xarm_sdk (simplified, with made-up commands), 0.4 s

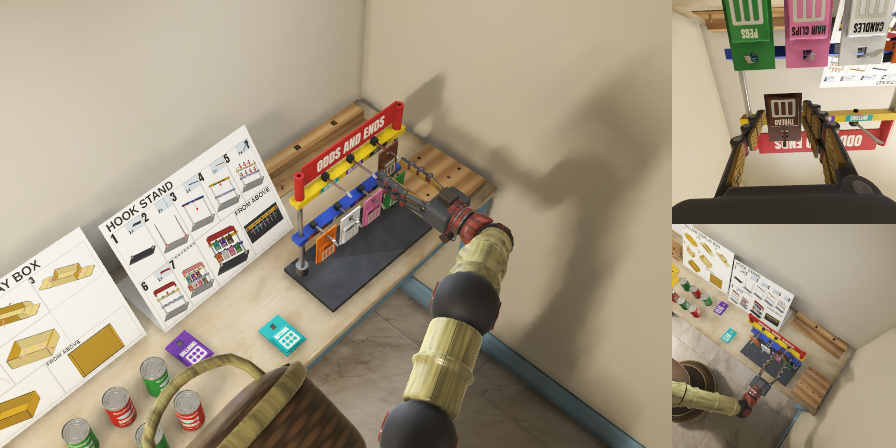R 673 -470 243, 98 22 1, -22 98 0, 61. Base. Camera -220 281 1481, 53 -35 -78, -54 -84 1
arm.set_servo_cartesian([672.9, -470.2, 243.4, 4.7, 89.4, 17.3])
arm.set_gripper_position(390)
base.move(0.0, 0.0, 0.0)

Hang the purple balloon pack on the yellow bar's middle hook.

arm.set_servo_cartesian([621.7, -441.6, 238.9, 182.0, 83.7, 195.1])
base.move(-0.1, 0.2, 0.0)
